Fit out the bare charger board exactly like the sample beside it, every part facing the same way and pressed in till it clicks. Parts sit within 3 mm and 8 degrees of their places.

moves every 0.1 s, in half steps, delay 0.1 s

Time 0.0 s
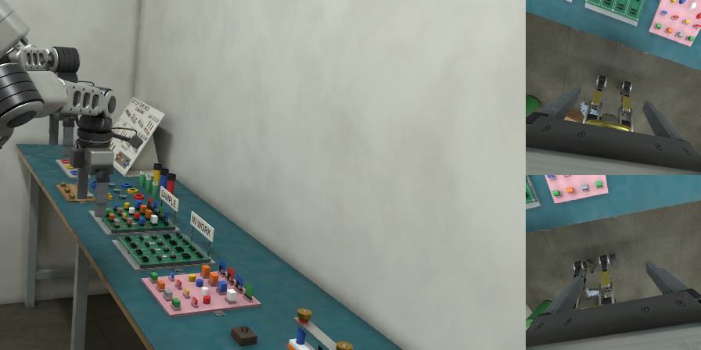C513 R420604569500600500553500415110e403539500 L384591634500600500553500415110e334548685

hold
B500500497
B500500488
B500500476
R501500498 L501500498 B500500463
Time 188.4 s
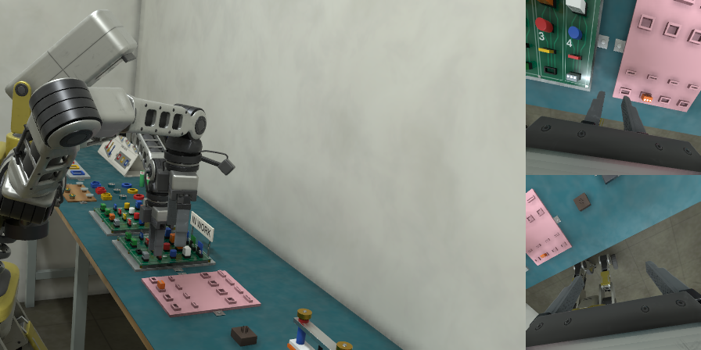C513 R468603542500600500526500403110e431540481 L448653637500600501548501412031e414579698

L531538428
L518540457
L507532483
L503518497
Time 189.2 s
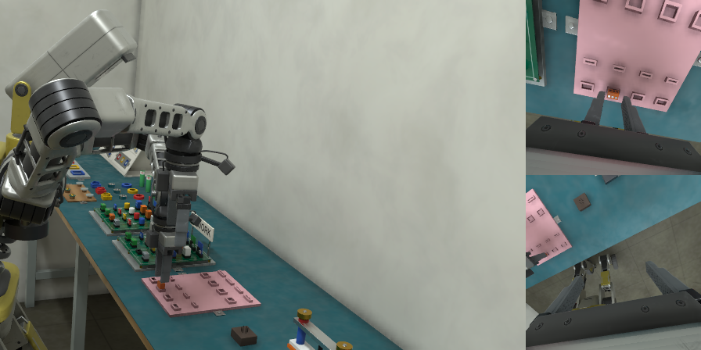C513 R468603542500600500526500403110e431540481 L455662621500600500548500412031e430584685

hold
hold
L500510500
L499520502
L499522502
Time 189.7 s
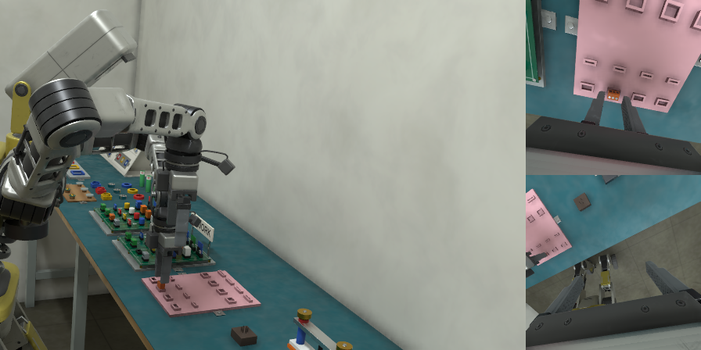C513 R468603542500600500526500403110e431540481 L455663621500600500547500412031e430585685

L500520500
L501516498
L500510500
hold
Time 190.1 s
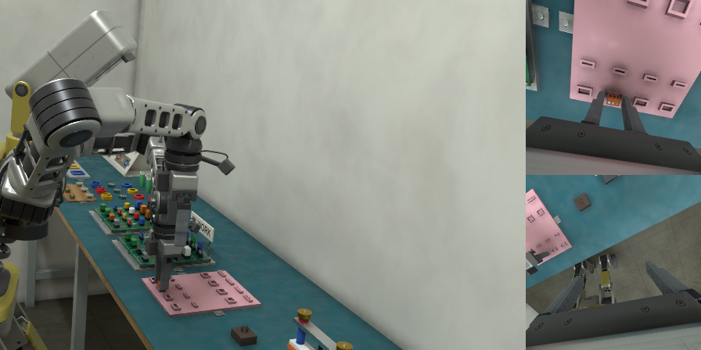C513 R468603542500600500526500403110e431540481 L455667621500600500547500412031e430587684

hold
L500500500500500500469
hold
hold
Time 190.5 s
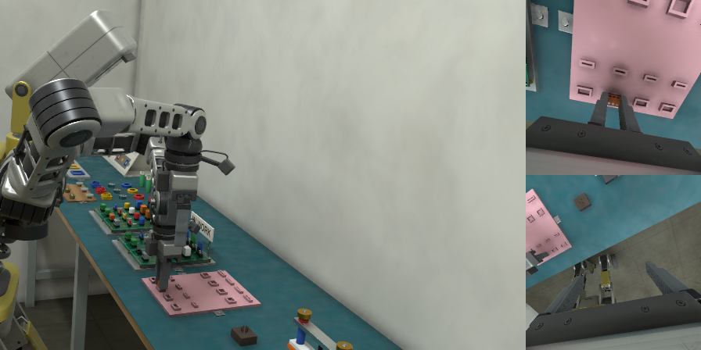C513 R468603542500600500526500403110e431540481 L455667621500600500547500412020e430587685

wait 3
L500482500
L497464503500496500500
L490452522500478500500
L482452543500454500500
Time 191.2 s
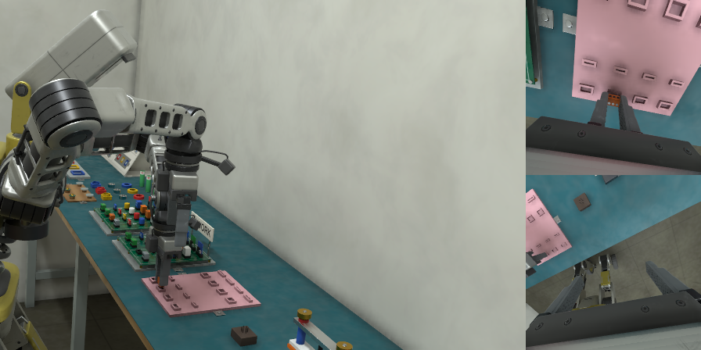C513 R468603542500600500526500403110e431540481 L454663621500600500548500412020e429585685

L476464556500426500500e449476548
L473482559499406502500e445484547
L474494555499396502500
L475500551502394501500
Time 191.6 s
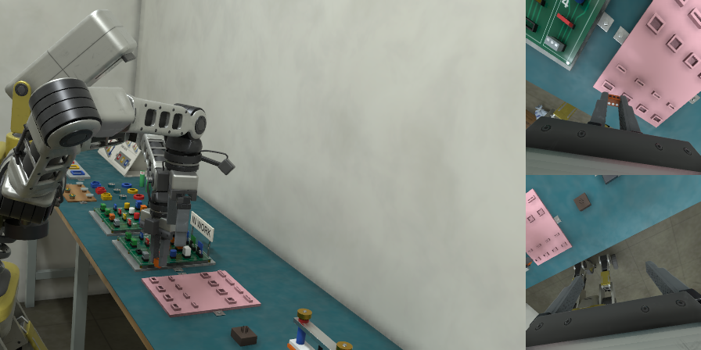C513 R468603542500600500526500403110e431540481 L450656632500600500584500446020e419581695

L478500548502396501500
L479500544500396500500
L480500542500396500500e454500525
L479500544502394501500
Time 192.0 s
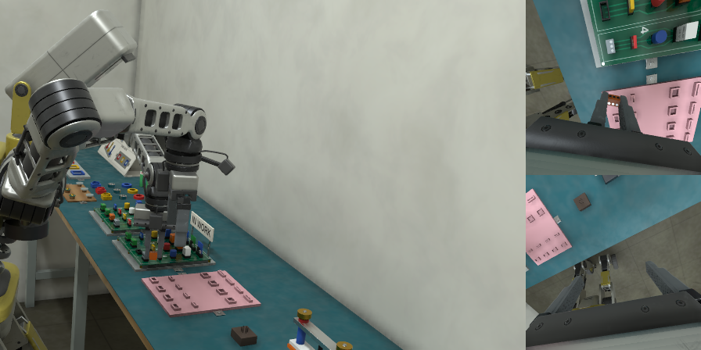C513 R468603542500600500526500403110e431540481 L445656642500600500598500520020e408582702

L479500544502394501500
L481500545500396500500
L481500547500396500500
L478500548500394500500e441504519
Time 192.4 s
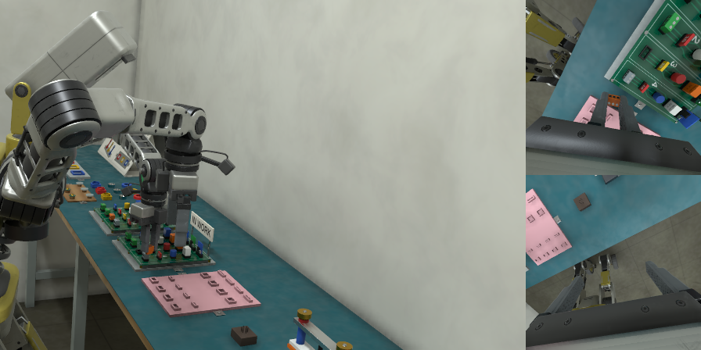C513 R468603542500600500526500403110e431540481 L441656652500600500557500582020e398583707

L475502551502394501500e439500516
L474504555502398501500
L472510563500412500500
L472516563500430500500
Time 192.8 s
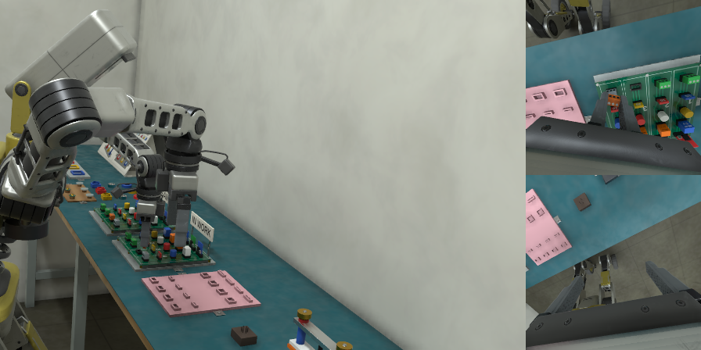C513 R468604542500600500526500403110e431540481 L436656663500600500484500599020e384585711

L480524542500460500500
L490526520502486501500
L498518506
L500506500500500500500
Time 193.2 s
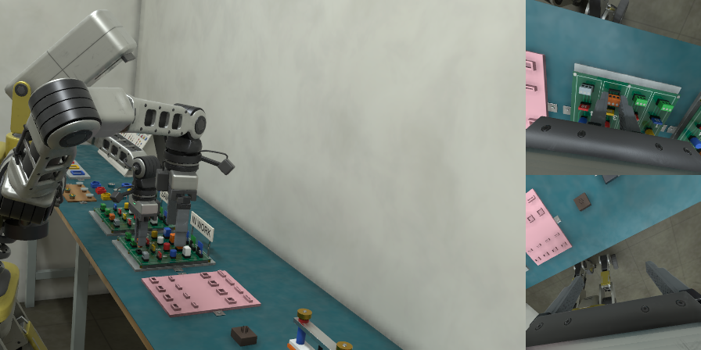C513 R468603542500600500526500403110e431540481 L431661672500600500452500588020e374588712

hold
hold
hold
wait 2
L500504500
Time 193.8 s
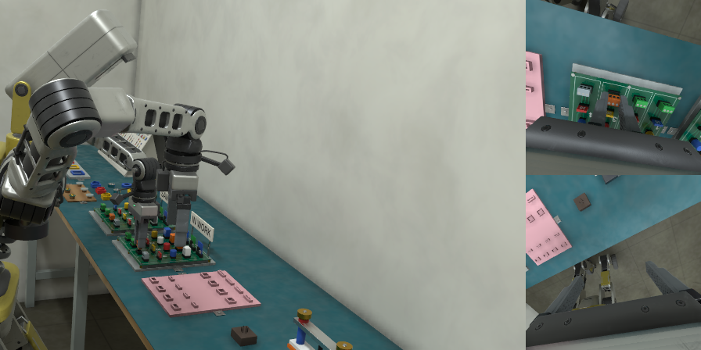C513 R468603542500600500526500403110e431540481 L431661672500600500452500588020e374588712

L500508500
L500512500
L500512500
L498516499
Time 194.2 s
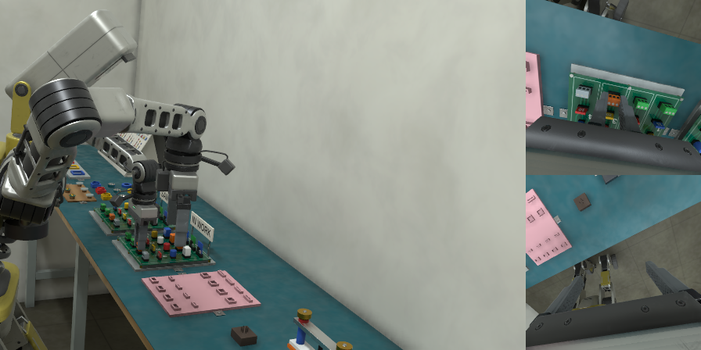C513 R468603542500600500526500403110e431540481 L431663672500600500452500588020e374588712

L498522501499500502500
L496532501
L496542501
L496536501
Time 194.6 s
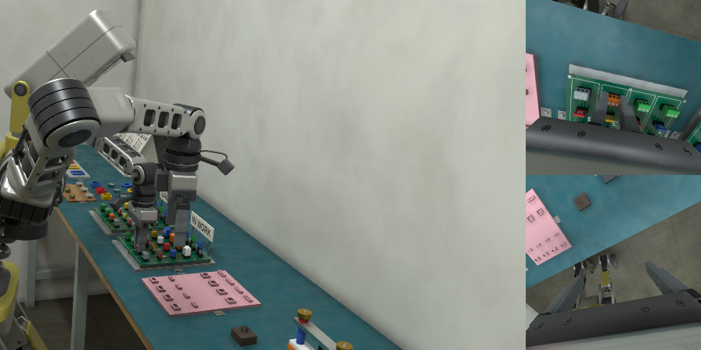C513 R468603542500600500526500403110e431540481 L431665672500600500452500588020e375588712

hold
L496522501
L498510501
L498502499
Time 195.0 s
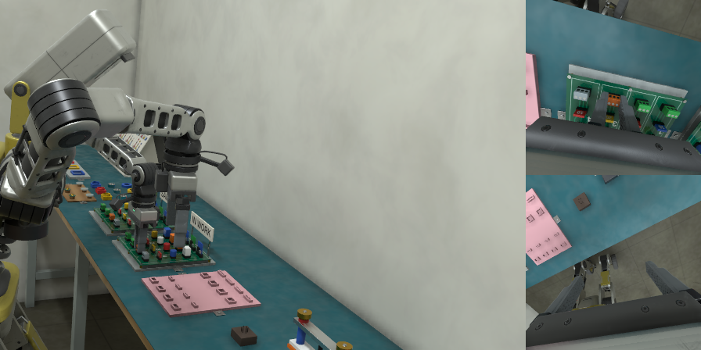C513 R468604542500600500526500403110e431540481 L431665672500600500452500588020e375589712

L500498500500500500500
L500496500
hold
hold
L500498500500500500510
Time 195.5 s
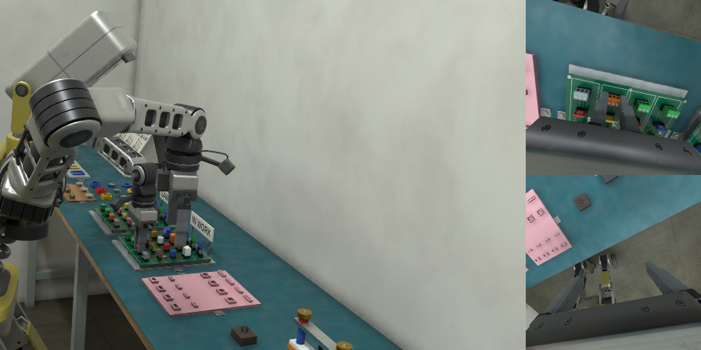C513 R468603542500600500526500403110e431540481 L431665672500600500452500588020e375589712

L500500500500500500511
hold
L500498500
L500482500
L502458501
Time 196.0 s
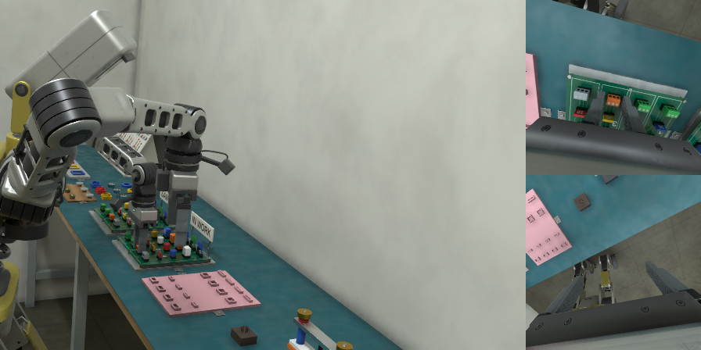C513 R468603542500600500526500403110e431540481 L431665672500600500452500588031e375589712

L510428509
L521408520500500500540
L541406540e507474498
L555414555499500502540e519472499
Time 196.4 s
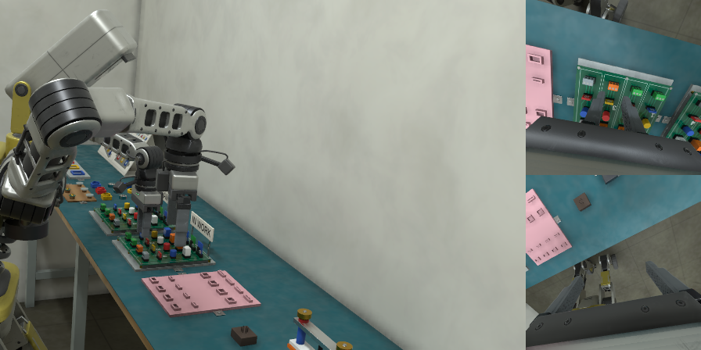C513 R468603542500600500526500403110e431540481 L433651674500600500452500588040e372586712

L559430558499500502540e525476499
L552448552500500500500e528484497
L539466538e521486498
L525482523
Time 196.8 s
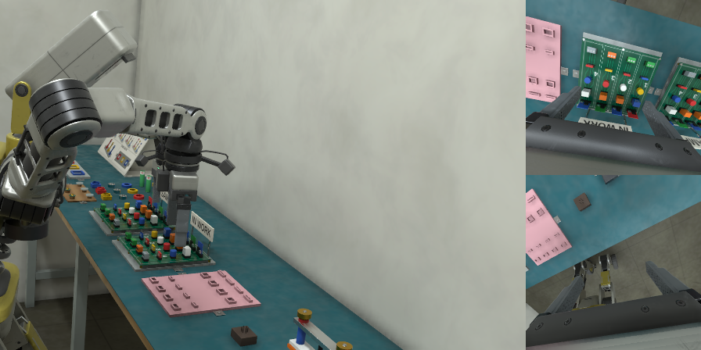C513 R468603542500600500526500403110e431540481 L445635685500600500452500588109e377581711

L513492512
hold
hold
hold
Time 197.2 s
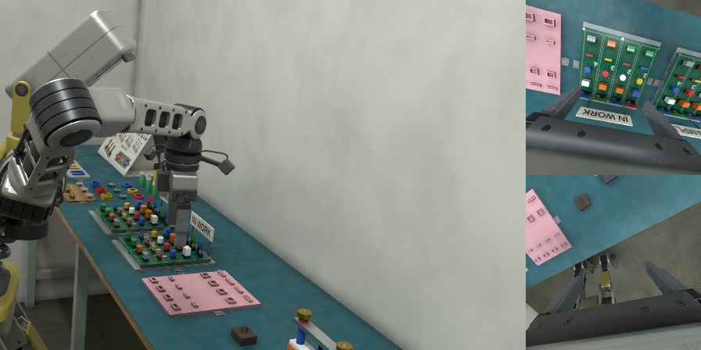C513 R468603542500600500526500403110e431540481 L448633689500600500452500588109e380580711

hold
hold
hold
hold
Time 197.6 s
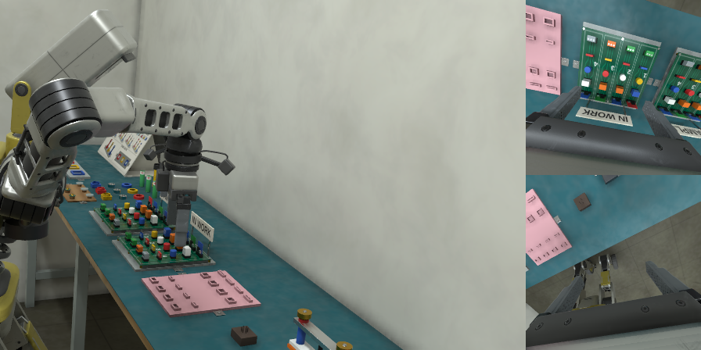C513 R468603542500600500526500403110e431540481 L448633689500600500452500588109e380580711

hold
hold
hold
hold
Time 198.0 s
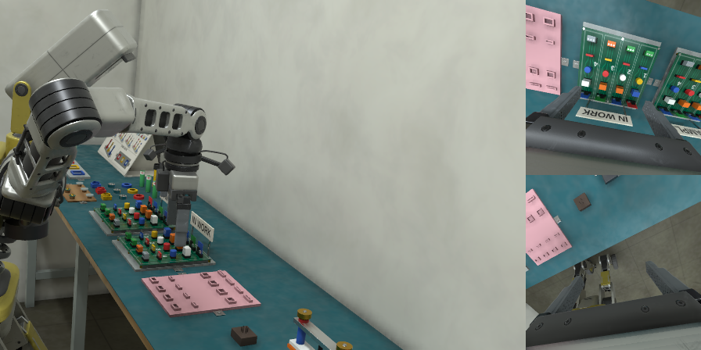C513 R468603542500600500526500403110e431540481 L448633689500600500452500588109e380580711

done
